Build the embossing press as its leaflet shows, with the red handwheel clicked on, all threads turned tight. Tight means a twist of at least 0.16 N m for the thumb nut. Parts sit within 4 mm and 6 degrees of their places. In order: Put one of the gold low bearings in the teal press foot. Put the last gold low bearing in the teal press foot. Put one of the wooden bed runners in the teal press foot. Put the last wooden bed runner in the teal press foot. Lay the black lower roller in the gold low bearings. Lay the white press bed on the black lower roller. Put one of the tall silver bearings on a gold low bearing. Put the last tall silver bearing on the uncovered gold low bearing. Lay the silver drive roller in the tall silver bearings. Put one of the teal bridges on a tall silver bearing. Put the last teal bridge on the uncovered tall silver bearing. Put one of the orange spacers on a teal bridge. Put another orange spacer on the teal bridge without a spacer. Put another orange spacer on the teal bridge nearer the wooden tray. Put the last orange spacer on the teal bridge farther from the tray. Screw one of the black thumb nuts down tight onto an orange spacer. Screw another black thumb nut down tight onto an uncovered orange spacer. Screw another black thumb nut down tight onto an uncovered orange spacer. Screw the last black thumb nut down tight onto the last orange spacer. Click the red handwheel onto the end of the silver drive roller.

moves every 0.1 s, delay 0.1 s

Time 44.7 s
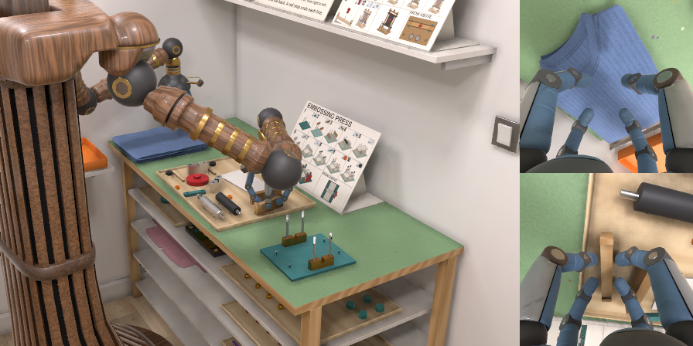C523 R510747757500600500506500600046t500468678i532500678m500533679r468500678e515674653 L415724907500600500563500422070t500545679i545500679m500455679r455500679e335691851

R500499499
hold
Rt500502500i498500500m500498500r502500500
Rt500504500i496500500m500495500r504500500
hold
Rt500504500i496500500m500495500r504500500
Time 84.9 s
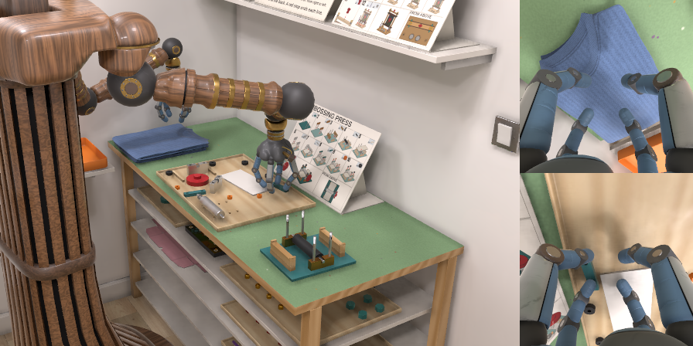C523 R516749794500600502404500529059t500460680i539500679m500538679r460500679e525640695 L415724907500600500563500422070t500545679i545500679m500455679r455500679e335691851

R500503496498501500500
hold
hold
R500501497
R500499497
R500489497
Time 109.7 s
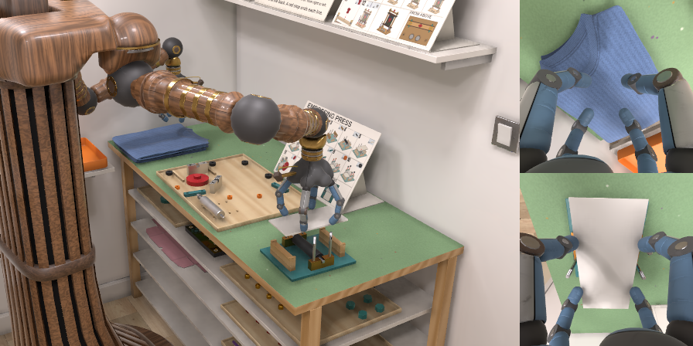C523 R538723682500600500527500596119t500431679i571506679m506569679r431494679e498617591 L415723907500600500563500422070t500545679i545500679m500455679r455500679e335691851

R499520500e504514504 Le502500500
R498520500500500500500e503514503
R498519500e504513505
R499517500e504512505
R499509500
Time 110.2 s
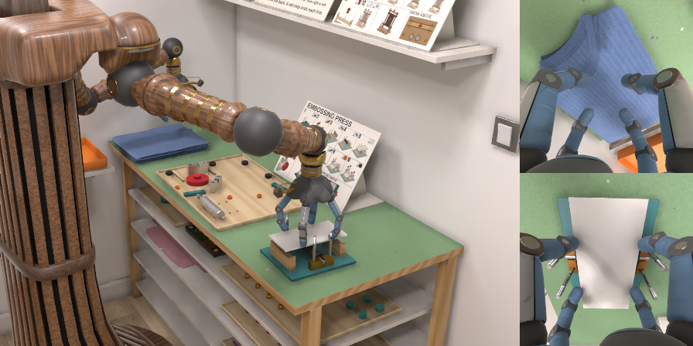C523 R538735681500600500527500596119t500431679i571506679m506569679r431494679e499625592 L415724907500600500563500422070t500545679i545500679m500455679r455500679e335691851

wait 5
R499499500
hold
hold
R499502501
R500506502
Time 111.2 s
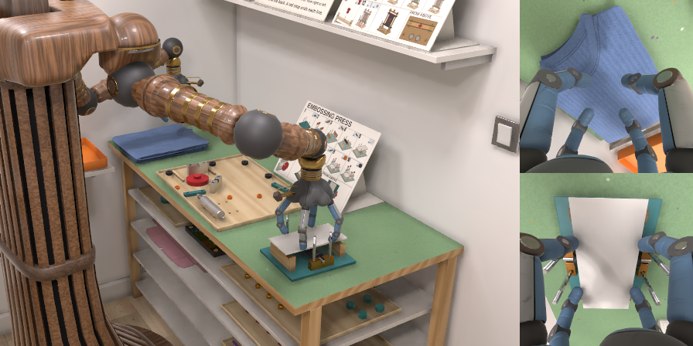C523 R538736682500600500527500596119t500431679i571506679m506569679r431494679e499627593 L415724907500600500563500422070t500545679i545500679m500455679r455500679e335691851

R500507501
R500506500
R499504500
R499503499m494490499
hold
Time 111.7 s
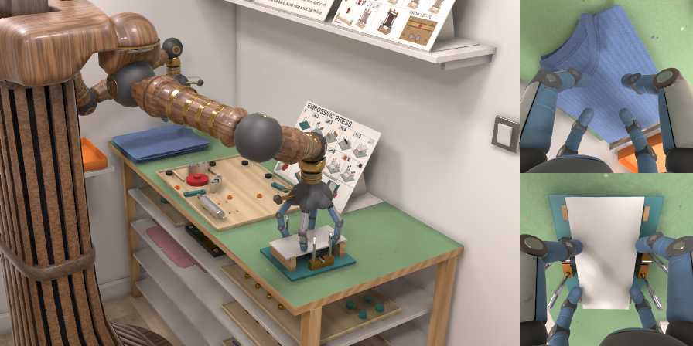C523 R538739683500600500527500596108t500439678i568504679m506567678r430493679e499629593 L415724907500600500563500422070t500545679i545500679m500455679r455500679e335691851

Ri490496499
hold
R499500499500500500500
hold
hold
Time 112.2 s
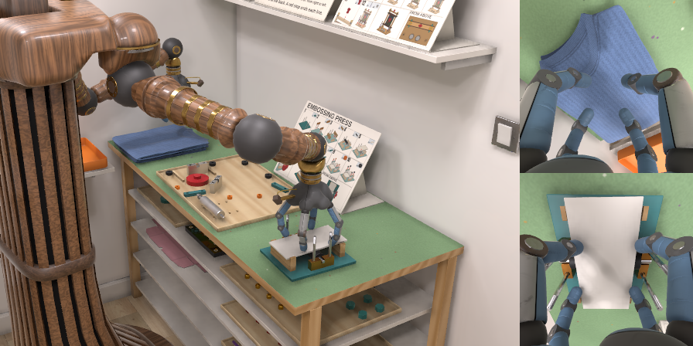C523 R538739683500600501528499596107t500440677i567504679m506567678r430493679e499629593 L415724907500600500563500422070t500545679i545500679m500455679r455500679e335691851

R500500499
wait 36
R500500498
R500501498
R500502498
R500503498
R500504498
hold
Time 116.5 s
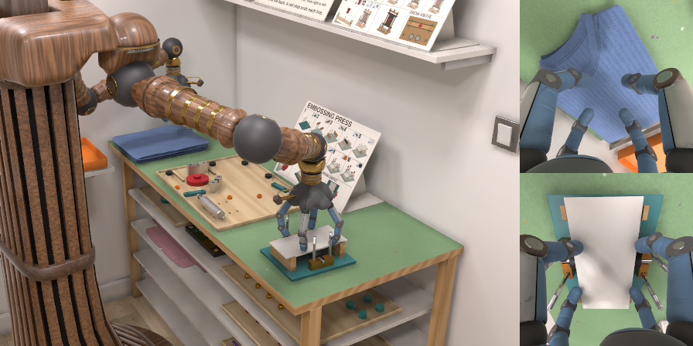C523 R538739683500600501528499596107t500440677i567504678m506567678r430493679e499630593 L415724907500600500563500422070t500545679i545500679m500455679r455500679e335691851

hold
R500502498
R500501497
hold
R501501497
R501501496
hold
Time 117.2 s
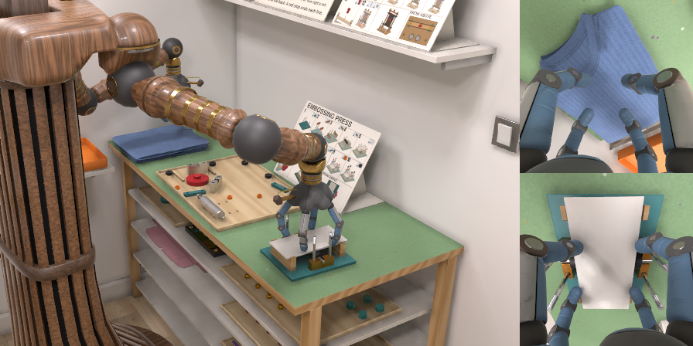C523 R538739682500600501528499596107t500440677i568505679m506567678r430493679e499630592 L415724907500600500563500422070t500545679i545500679m500455679r455500679e335691851

R501500497
R500501496
R500501497
R500502498
hold
hold
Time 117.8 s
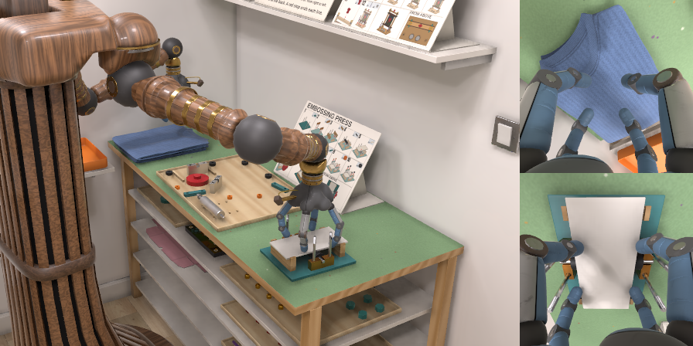C523 R538740682499600501529500596107t500441677i568506679m506568678r430493679e499630593 L415724907500600500563500422070t500545679i545500679m500455679r455500679e335691851

R500501497t500498501i492496500m496492500r511504499
R500500497t500490502i501496501m496500501r502504500
Rt500482502i510496501m496510501r492504500
R500499498t500480501i513496500m496513500r489504500
Rt500483500i512495499m495513499r488505499
R499498499t500492499i506497499m497506499r494503499
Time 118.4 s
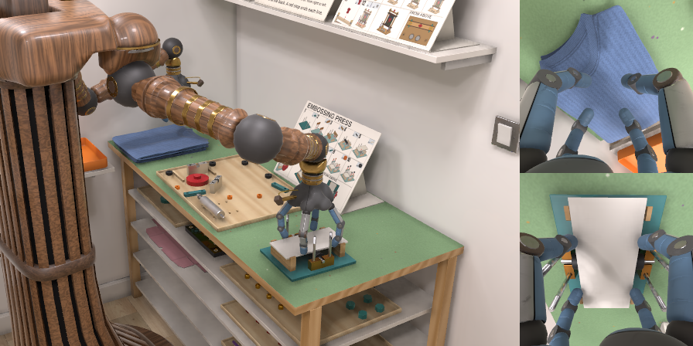C523 R538739682500600500528500596131t500425679i576502680m503575679r425497679e499630593 L415724907500600500563500422070t500545679i545500679m500455679r455500679e335691851

Rt500498500m498502500r498502500
R499496500t500501500
R499491500i499500500
R499486500
R499485500
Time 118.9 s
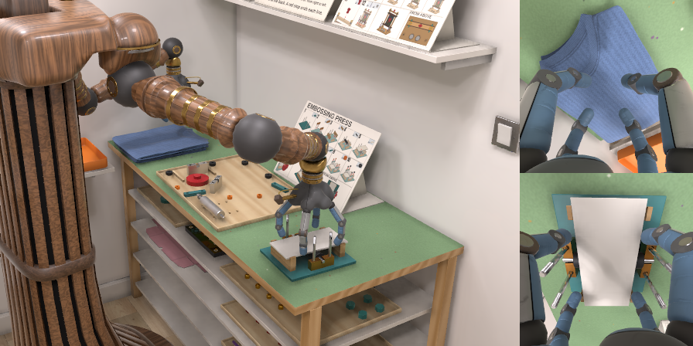C523 R539737681500600501528499596143t500419679i581500679m500581679r419500679e499628592 L415723907500600500563500422070t500545679i545500679m500455679r455500679e335691851

R499486499
R499491499
R499497500
hold
hold
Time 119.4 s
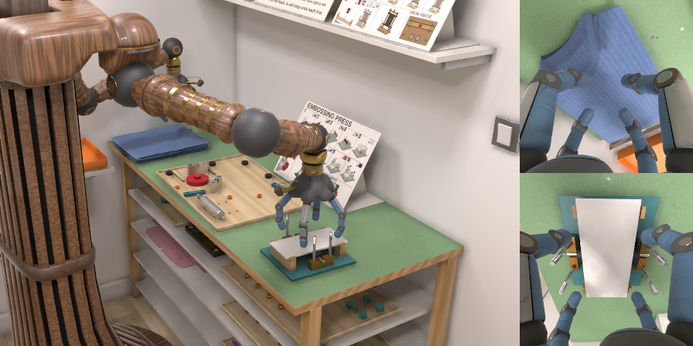C523 R538732681500600501528499596143t500419678i581500679m500581679r419500679e498625591 L415723907500600500563500422070t500545679i545500679m500455679r455500679e335691851

R499489500t500502500i497500500m500497500r503500500e502490501
R498478500t500508500i491500500m500492500r508500500
R495470504500499500500t500511500i488500500m500488500r512500500
R492467511500498500500t500510500i488500500m500488500r512500500
R483477525500495500500t500508500i488500500m500488500r512500500
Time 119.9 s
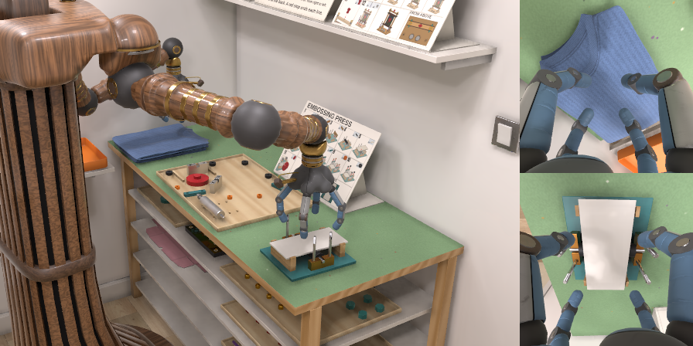C523 R538724682501600501527499596129t500426679i573500679m500574679r426500679e498620591 L415723907500600500563500422070t500545679i545500679m500455679r455500679e335691851

R474491539500493500500t500510500i488500500m500488500r512500500e522496524
R469498547500492501500t500511500i488500500m500488500r512500500
R468500548500491501500t500511500i488500500m500488500r512500500
R468502547500491500500t500511500i488500500m500488500r512500500e528508539
R469501546500491500500t500511500i488500500m500488500r512500500e528506544
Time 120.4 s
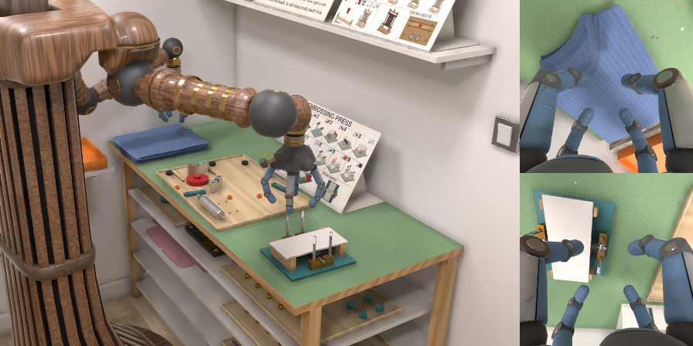C523 R524718703500600501514500599095t500442679i556500679m500557679r444500679e508618604 L415724907500600500563500422070t500545679i545500679m500455679r455500679e335691851

R468502546500491500500t500511500i488500500m500488500r512500500e526511546
R469503546500491500500t500511500i488500500m500488500r512500500e525511548
R468505546501491500500t500511500i488500500m500488500r513500500e522512552
R468505546501492501500t500511500i495500500m500494500r506500500e519513554
R469506546500492501500t500504500i495500500m500494500r506500500e517513556
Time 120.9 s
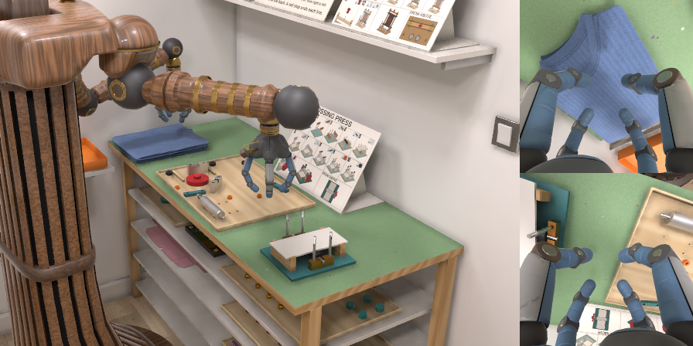C523 R507720729501600500497500600060t500459679i538500679m500539679r462500679e522623630 L415724907500600500563500422070t500545679i545500679m500455679r455500679e335692851

R469507545500491500500t500504500e514514557
R469508545501491500500t500502499i494500498m500494498r506500498e509515559
R469508546501491500500t500502500i499500500m500499500r501500500e506514558
R470508545501491500500t500502499i496500498m500495498r504500498e502513559
R469509545501492500500t500506498i491500496m500490496r509500496e499512558
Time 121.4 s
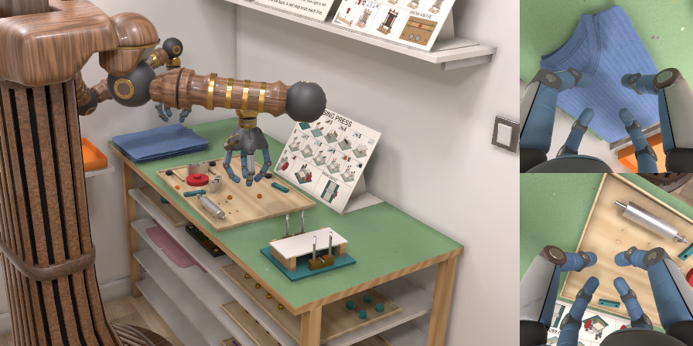C523 R490725756500600499480501598045t500466678i531500678m500532678r469500678e529630663 L415723907500600500563500422070t500545679i545500679m500455679r455500679e335691851

R469509545501492500500t500501501i501500501m500501501r498500501
R470509545501491500500m500505502r496500502
R470508544501491500500
R470509543501492500500t500499500e485509555
R472512541501492500500m500501500
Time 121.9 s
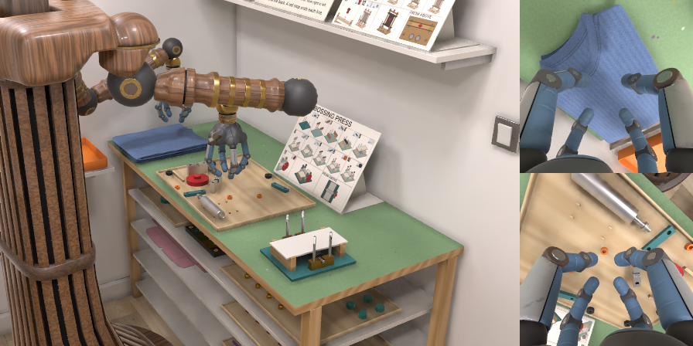C523 R473730782500600499464501593044t500468679i532500679m500532679r468500679e525637695 L415724907500600500563500422070t500545679i545500679m500455679r455500679e335691851

R475515536501493500500
R485518522501496500500
R494518509501498499500
R499511500
hold
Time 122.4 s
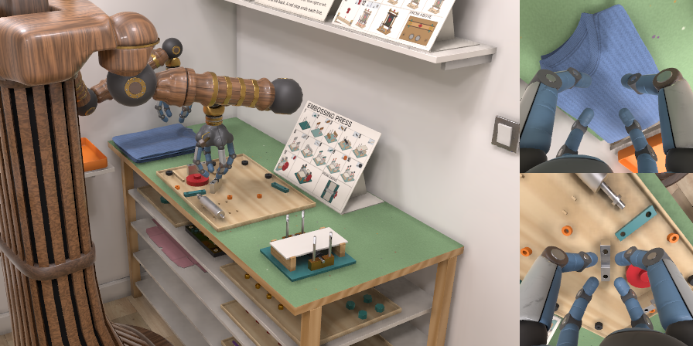C523 R462739798500600498454502589046t500468679i532500679m500533679r468500679e518643715 L415724907500600500563500422070t500545679i545500679m500455679r455500679e335691851

hold
hold
R501507500501500501500e499503501
R502514501
R502515500
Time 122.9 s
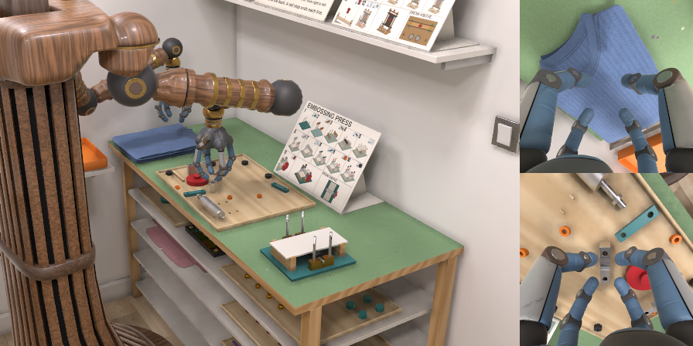C523 R462741798500600499454500589046t500467679i532500679m500533679r468500679e518644714 L415724907500600500563500422070t500545679i545500679m500455679r455500679e335691851

R500513499
R499507499
R500501499
hold
hold
hold
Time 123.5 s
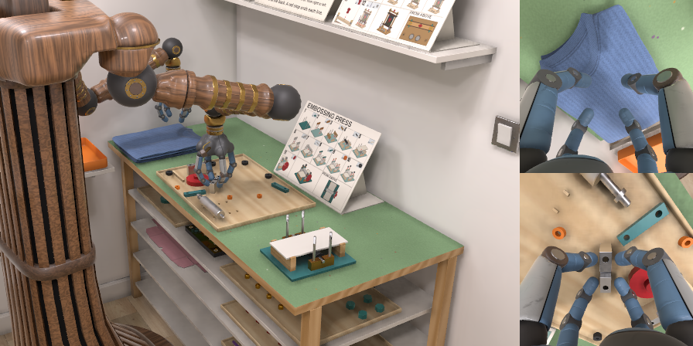C523 R463747799500600500454500589046t500467679i532500679m500533679r468500679e517647714 L415724907500600500563500422070t500545679i545500679m500455679r455500679e335691851

hold
R501499498
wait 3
Rt500505500i494500500m500495500r505500500
hold
Rt500505500i494500500m500495500r506500500
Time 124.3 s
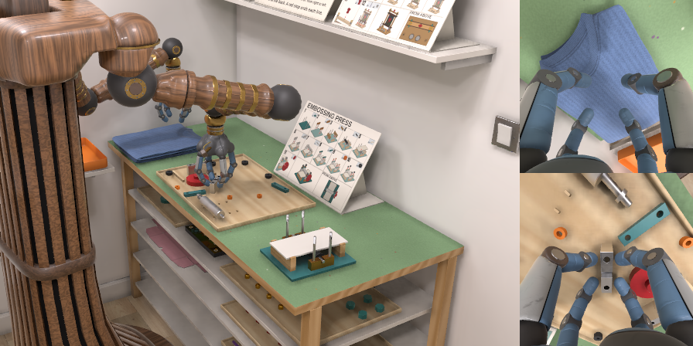C523 R463747799500600500454500589044t500468679i532500679m500532679r469500679e517647714 L415724907500600500563500422070t500545679i545500679m500455679r455500679e335691851

Rt500505500i494500500m500495500r506500500
Rt500505500i494500500m500495500r506500500
Rt500505500i494500499m500495500r506500500
Rt500499500i499500499m500498500r501500499
Rt500504498i491500496m500493497r508501496
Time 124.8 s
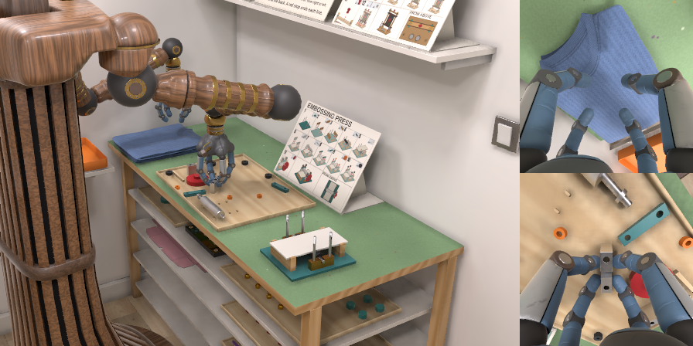C523 R463747798500600500454500589030t500476679i524500680m500525680r476499680e517647714 L415724907500600500563500422070t500545679i545500679m500455679r455500679e335691851

Rt500509495i485499492m500487493r514501492
Rt500513493i480499489m499482490r518501490
R499494499i482497490m498484491
R499483498m497487492r515504492
R501473497i484494492m496487493r514505493e504484499
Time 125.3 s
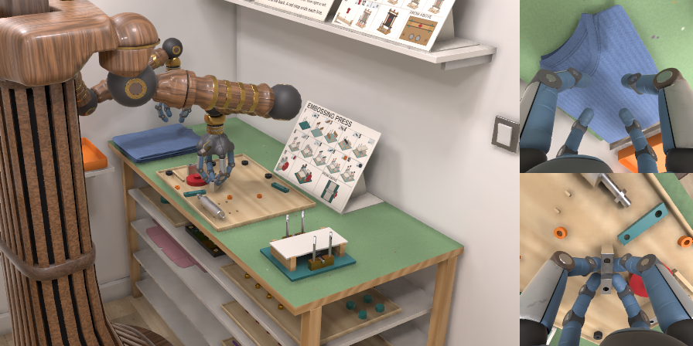C523 R463745799500600500454500589023t500478677i521503678m502521677r480497677e517647714 L415724907500600500563500422070t500545679i545500679m500455679r455500679e335691851

R502466496i484493492m496488494r514506493e505480498
R506464489500502500500e508481490
R513467476500504500500e513483475
R522475464500506500500i484492491m495487493r514507493e516485461
R528484454500507501500e516489450
